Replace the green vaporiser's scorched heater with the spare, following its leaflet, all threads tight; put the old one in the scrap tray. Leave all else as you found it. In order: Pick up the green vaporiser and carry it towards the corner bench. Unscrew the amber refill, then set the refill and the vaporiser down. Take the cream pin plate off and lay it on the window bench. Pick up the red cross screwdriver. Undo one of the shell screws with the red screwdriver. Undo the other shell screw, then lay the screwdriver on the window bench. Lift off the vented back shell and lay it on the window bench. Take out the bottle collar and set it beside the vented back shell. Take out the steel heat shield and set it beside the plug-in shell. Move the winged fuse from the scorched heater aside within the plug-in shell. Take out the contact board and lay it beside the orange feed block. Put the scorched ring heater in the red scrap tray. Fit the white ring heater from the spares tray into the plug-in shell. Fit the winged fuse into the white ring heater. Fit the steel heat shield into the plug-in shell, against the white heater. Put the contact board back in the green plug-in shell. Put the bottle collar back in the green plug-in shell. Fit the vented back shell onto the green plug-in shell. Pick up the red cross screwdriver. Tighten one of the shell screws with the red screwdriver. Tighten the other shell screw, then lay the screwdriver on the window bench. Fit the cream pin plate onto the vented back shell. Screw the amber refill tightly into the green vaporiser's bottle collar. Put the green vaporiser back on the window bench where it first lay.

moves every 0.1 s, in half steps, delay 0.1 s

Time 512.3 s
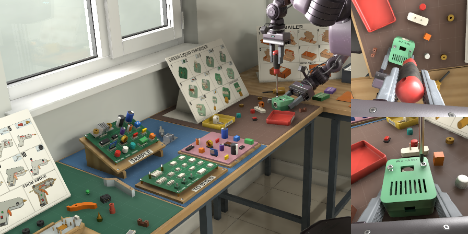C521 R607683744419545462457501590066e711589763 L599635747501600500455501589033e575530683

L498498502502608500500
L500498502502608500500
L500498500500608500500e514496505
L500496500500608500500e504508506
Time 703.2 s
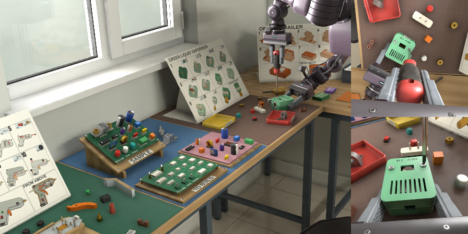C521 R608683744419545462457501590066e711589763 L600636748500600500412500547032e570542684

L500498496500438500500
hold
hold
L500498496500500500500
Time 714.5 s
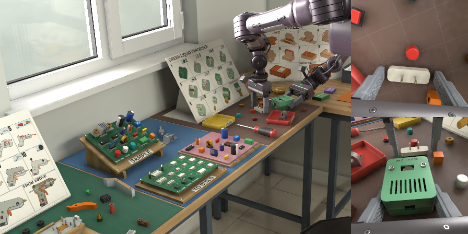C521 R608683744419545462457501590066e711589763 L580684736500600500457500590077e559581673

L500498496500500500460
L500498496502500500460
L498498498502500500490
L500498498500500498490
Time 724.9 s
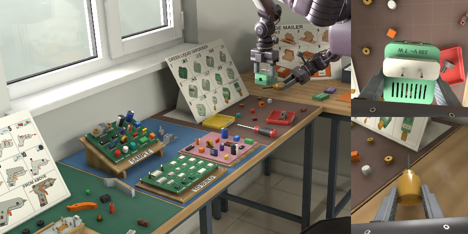C521 R613674789413549489487499599035e717583765 L583649733500600500559500419066e560537674

R500472496 L487488491500538500500
L496494498500512500500
R500498498 L500498498500502500500
hold
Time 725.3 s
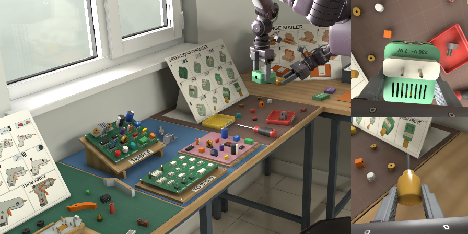C521 R613671789413549489487499599035e718581765 L581647732500600500544500410066e560536672

R500496494
R504484474500496502500
R509472455498490502500
R515458433498484502500
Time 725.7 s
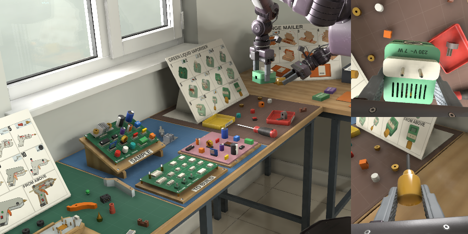C521 R614668784413548485483500599035e721579765 L581647732500600500544500410066e560536672

R520450419498480504500
R521448411500478504500
R519446409500478504500
R519448411498478504500
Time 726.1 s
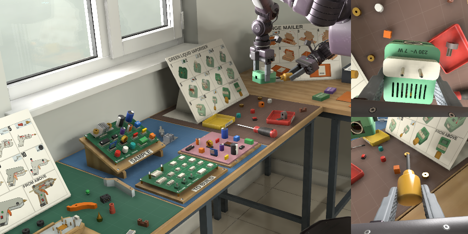C521 R618657766415545472468500595035e731572763 L581647732500600500544500410066e560536672

R514450415498478504500
R496460425498484502500e504484500
R472474440498490502500e481492511
R459486457
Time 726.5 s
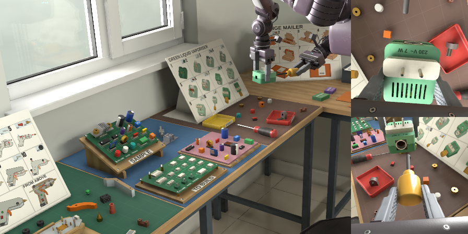C521 R619649751418543462458501591035e734568762 L581647732500600500544500410066e560536672

R456492471500498500500
R463494479
R475496484
R487496491
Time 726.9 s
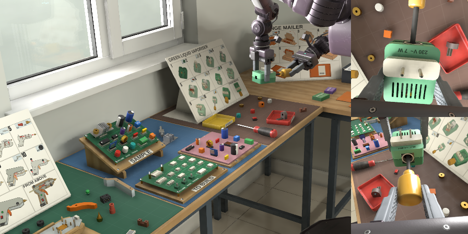C521 R609647745419543460456501590035e727569765 L581648732500600500544500410066e560536672

hold
hold
hold
R492498493
R485498491
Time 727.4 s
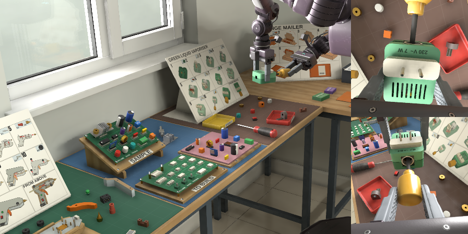C521 R609647745419543460457501590035e726570765 L581647732500600500544500410066e560536672

R483498489
R483498489
R483500489
R483500489
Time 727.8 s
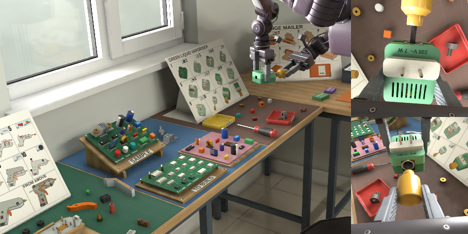C521 R605647743419543460456501590035e723571766 L581647732500600500544500410066e560536672

R485498491
R487498491
R490498493
hold
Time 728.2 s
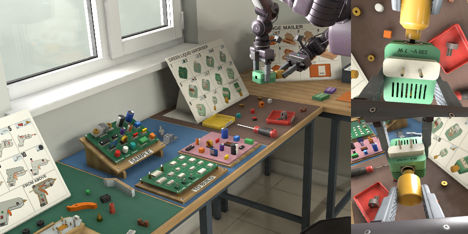C521 R601647742419543460456501590035e720571766 L581647732500600500544500410066e560536672

hold
hold
R500498496502498500500
hold
R496498496
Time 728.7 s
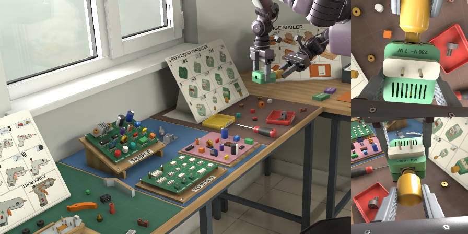C521 R601647742419543460456500590035e720571767 L581647732500600500544500410066e560536672

R494498494
R494498494
R496496494
R494496496
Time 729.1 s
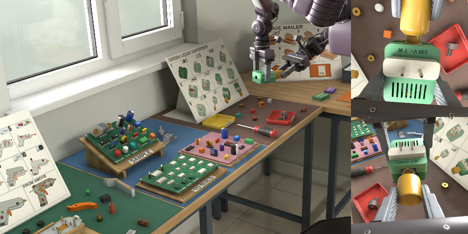C521 R600647741419543460456500590035e719571767 L581647732500600500544500410066e560536672

R494498496
hold
hold
R500498496481500493500
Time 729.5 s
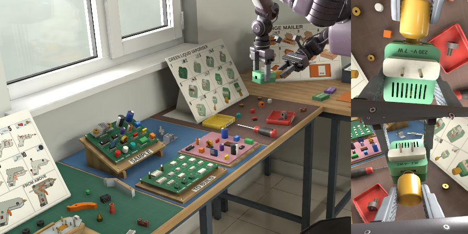C521 R599647741419544460456500590035e718572767 L581647732500600500544500410066e560536672

R500498496461498483500
R498496496455498479500
R498498496456498477500
R500498494455498479500 L500498498
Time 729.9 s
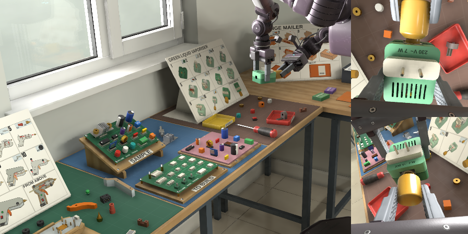C521 R600647740426541447456531584035e714573768 L581647732500600500544500410066e560536672

R500498494455498479500
R500496496455498479500
R500496496455498479500
R500496496455498479500
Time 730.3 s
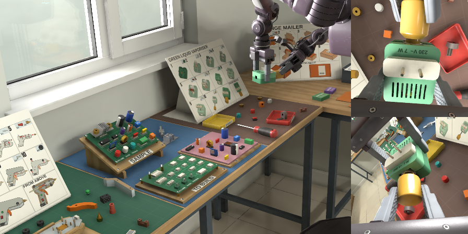C521 R600647740434531432463565567035e709578767 L581647732500600500544500410066e560536673

R500498496455498479500
R498498496455498479500
R500496496458498477500
R500496496458498477500 L500498496502500498500
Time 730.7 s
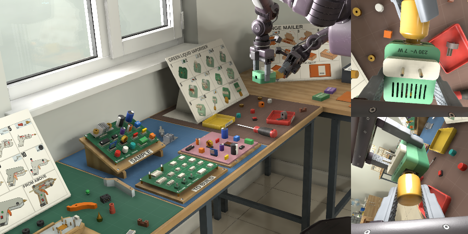C521 R600647740440516422475589538035e705586765 L581647732500600500544500410066e560536673

R500496496455498479500
R500498496455498479500
R500498498458498477500
R500498498458498477500
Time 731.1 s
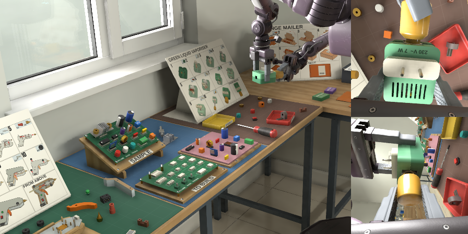C521 R600646740443501418489599509035e702592763 L581647732500600500543500410066e560536672

R500498498459498479513
R500498498475500488500
L500496498
hold
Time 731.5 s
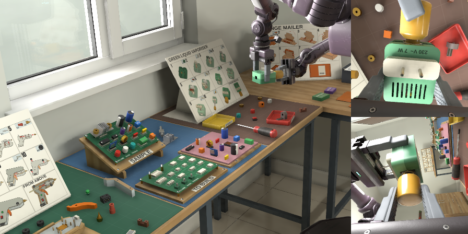C521 R600646740443486419503598481035e699599759 L581648732500600500543500410066e560536672

hold
hold
R500498496 L500498498500500500500
hold
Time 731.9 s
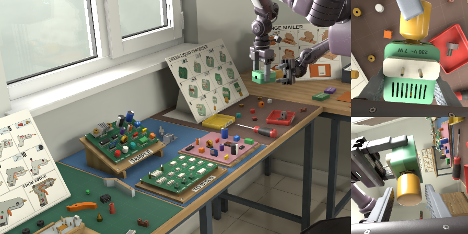C521 R600646740443486419503598481048e699599759 L581647732500600500544500410066e560536672

hold
R500500496535510517500
R500500496570520533500
R500500498581522542500 L502496496
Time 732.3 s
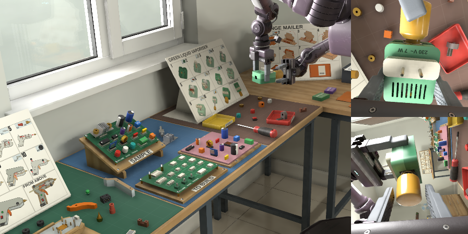C521 R600646740439496421493600500048e705594762 L581648732500600500544500410066e560536672

R498500498579522544500
R496500500577522548500
R494500500576520550500
R494498498574518552500
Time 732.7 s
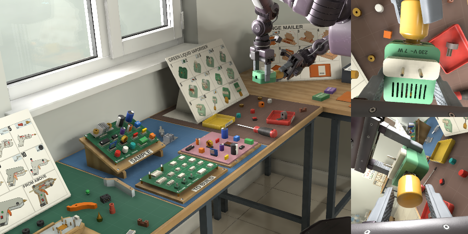C521 R599647740426514434469580552048e714588763 L581647732500600500544500410066e560536672

R496498498574514554500e518498495
R498498498574512556500
R496496498574510558500
R498498496574506558500
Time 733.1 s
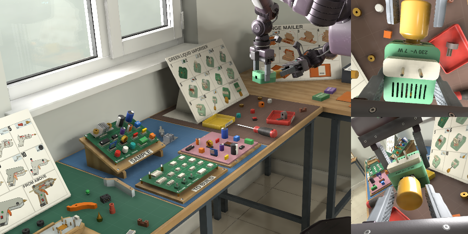C521 R598646740412512454455512589048e720588762 L581647732500600500544500410066e560536672

R498498496574502556500e476520498
R496498496574498556500
R496496496568496551460
R500498496542498531460
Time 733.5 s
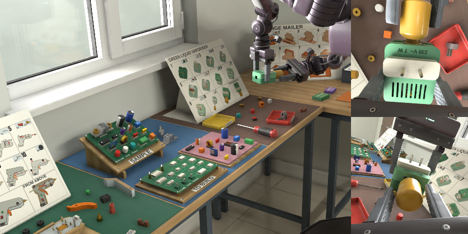C521 R597646740410497457465446576048e715592761 L581647732500600500543500410066e560536672

R500498496515500511460
hold
R500498496500500498460
hold
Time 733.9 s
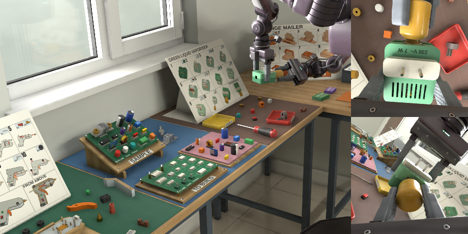C521 R598646740410494456471433568036e714592761 L581647732500600500543500410066e560536672

hold
hold
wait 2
R500498498459496481500
R500498498419494460500
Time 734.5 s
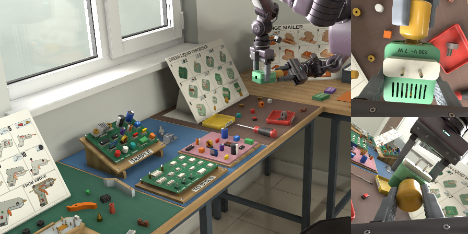C521 R598646740410495456469437571035e715593761 L581647732500600500543500410066e560536672

R500498498407494455500
R500500496407494455500
R500500496407494453500
R500498496405494453500
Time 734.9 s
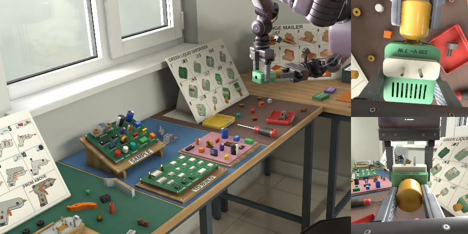C521 R597646740411494456455512589035e719596758 L581647732500600500544500410066e560536672

R500498498405494453500
R500498498407494455500
R500498496407494455500
R500500496407494453500e503512490
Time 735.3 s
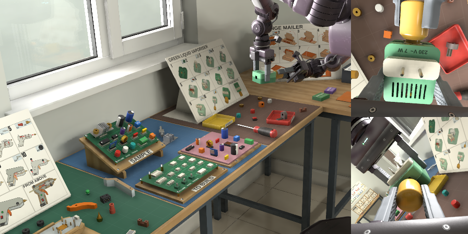C521 R597646740410494456470580551035e722599755 L581647732500600500544500410066e560536672

R500498496407494453500
R500500496405494453500
R500498496405494455500
R500498496407494455500
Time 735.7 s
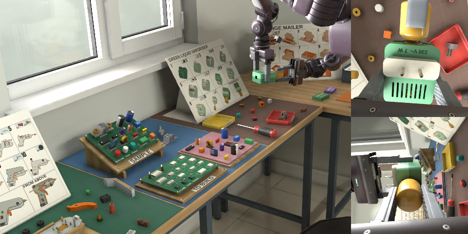C521 R597646740410495456499600491035e723601753 L581647732500600500544500410066e560536672

R500498496407494455500
R500498498405492453500
R498498498405492455500
R498498496407494455500e499514490
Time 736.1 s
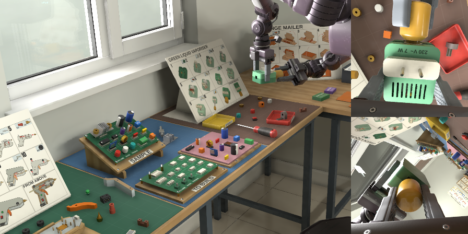C521 R597646740410495456534555424035e725606748 L581647732500600500544500410066e560536672

R500498496407494453500
R500498498405494453500
R500498496405494455500
R500498496407494455500
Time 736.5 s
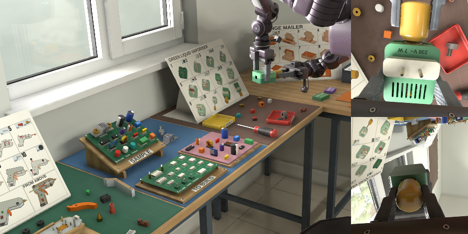C521 R597646739410495456544477413035e726610745 L581647732500600500544500410066e560536672

R500498498407494455500
R500498498405494455500
R498500496405494455500
R498498496407494455500
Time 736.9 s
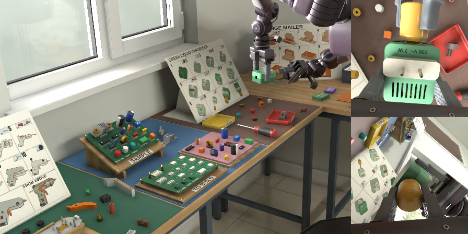C521 R597646739410495456526414457035e725615740 L581647732500600500544500410066e560536672

R500498498407494455500e489516485
R500498498413494457513
R500498498446496474500
hold
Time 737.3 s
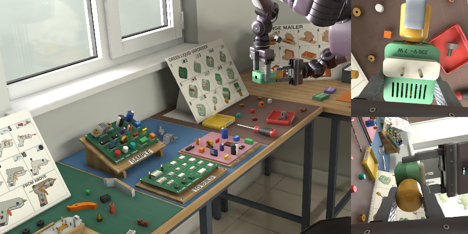C521 R597646739410495456495402521035e724618737 L581647732500600500544500410066e560536672

hold
R500498498
hold
hold
R500498498541502519500
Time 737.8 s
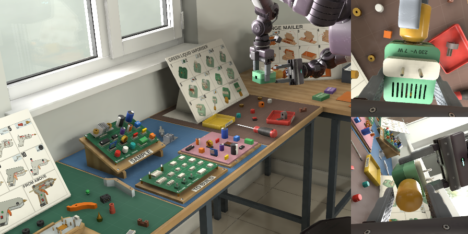C521 R597646739411494456494403524048e724618737 L581647732500600500543500410066e560536672

R500498498581506538500
R500498496593506545500
R500500496593506547500
R500498498595506547500
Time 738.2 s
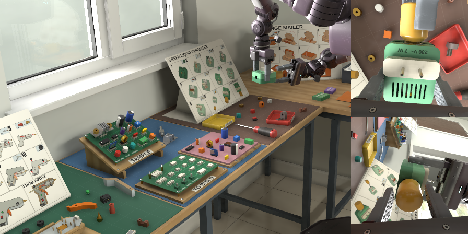C521 R597646739410494456526412459048e725614741 L581647732500600500544500410066e560536672

R500498498595506545500e498476528
R500498498595506545500
R500500498595506545500
R500498496593506545500
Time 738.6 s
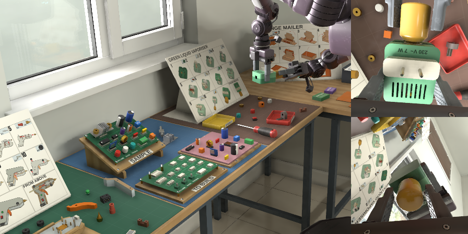C521 R597646739410495456544475414048e725609746 L581647732500600500544500410066e560536672

R500498496593506547500
R500498496595506547500
R500498498595506545500
R500498498595506545500
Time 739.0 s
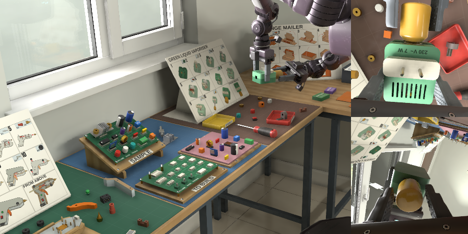C521 R597646739410494456535553422048e725606749 L581647732500600500544500410066e560536672

R500500498595506545500
R500498496593506545500
R500498496593506547500e487482519
R500498498595506547500
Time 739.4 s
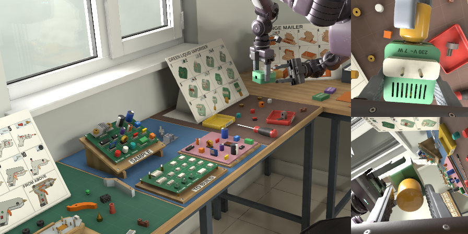C521 R597646739410494456504598479048e723602753 L581647732500600500544500410066e560536672

R500498498595506545500
R500500498593506545500
R500498496593506545500
R500498496595506547500
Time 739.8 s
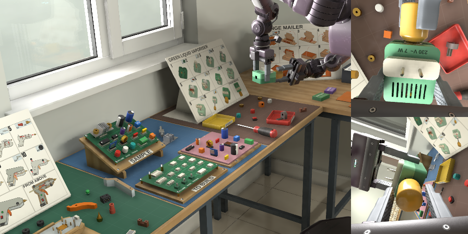C521 R597646739410495456471582549048e721599756 L581647732500600500544500410066e560536672

R500498498595504547500
R498498498593504545500
R498498498595506545500
R500500496595506547500
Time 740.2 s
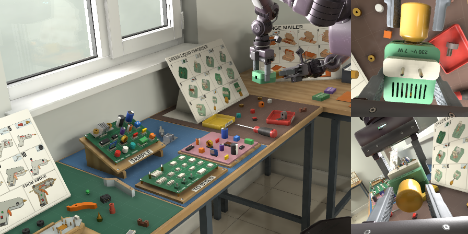C521 R597646739411495456455515588048e718595759 L581647732500600500544500410066e560536672

R500498496593506547500
R500498498593506545500
R500498498589506543500e475486512
R500498496554502526500
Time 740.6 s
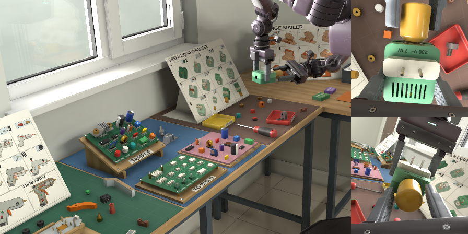C521 R597646739410495456465448578048e716594760 L581647732500600500544500410066e560536672

R500498496517500507500
hold
R500500496500500500460
R500498498500500500460
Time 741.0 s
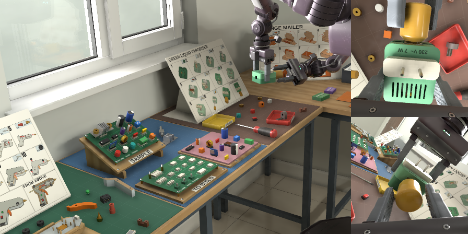C521 R597646739410495456470433568048e713592762 L581647732500600500544500410066e560536672

R500498498500500500460
R500498498500500500460
R500498496500500500490
R500498496500500500490
R500498496500500500490
hold
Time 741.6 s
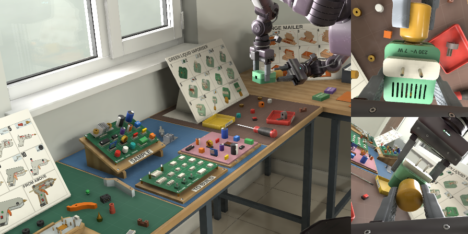C521 R597646739410495456470434568035e714592762 L581647732500600500543500410066e560536672

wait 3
R500498498459498481500
R498500498419496460500
R500498498407494455500
R500498498407494455500
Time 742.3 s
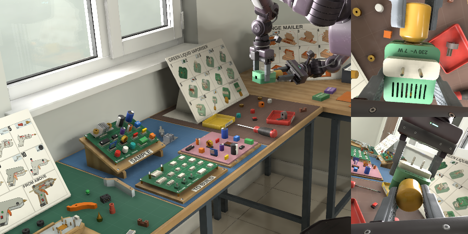C521 R597646739410495456461463584035e715593760 L581647732500600500544500410066e560536672

R500498496407494453500
R500498496405494453500
R500500496405494455500
R500500496407494455500
